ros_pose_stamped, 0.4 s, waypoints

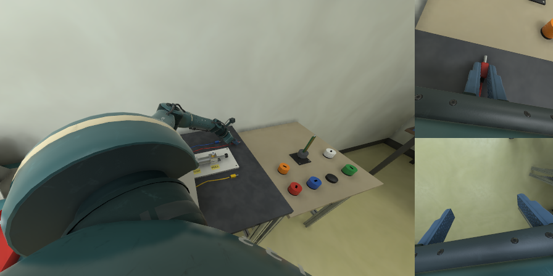R 275 -511 358, 0 0 -100, 0 100 0, 110. L 584 485 16, 66 -24 -71, -33 -94 1, 13. Base. Head 55 41. Camera 78 69 588, 44 62 -65, 82 -57 0
right_pose: {position: {x: 0.2746, y: -0.5108, z: 0.3579}, orientation: {x: 0.000, y: -1.000, z: 0.000, w: 0.000}}
right_gripper: {position: 0.1100}
left_pose: {position: {x: 0.5842, y: 0.4849, z: 0.0159}, orientation: {x: 0.913, y: -0.152, z: 0.373, w: 0.069}}
left_gripper: {position: 0.0127}
base: {forward: 0.0000, left: 0.0000, turn_left: 0.000}
head: {pan: 0.961, tilt: 0.708}

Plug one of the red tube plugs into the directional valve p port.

right_pose: {position: {x: 0.2750, y: -0.5110, z: 0.3577}, orientation: {x: 0.000, y: -1.000, z: 0.000, w: 0.000}}
left_pose: {position: {x: 0.5675, y: 0.4863, z: 0.0483}, orientation: {x: 0.925, y: -0.166, z: 0.335, w: 0.064}}
left_gripper: {position: 0.0002}
base: {forward: -0.0001, left: 0.0000, turn_left: 0.000}
head: {pan: 0.947, tilt: 0.708}
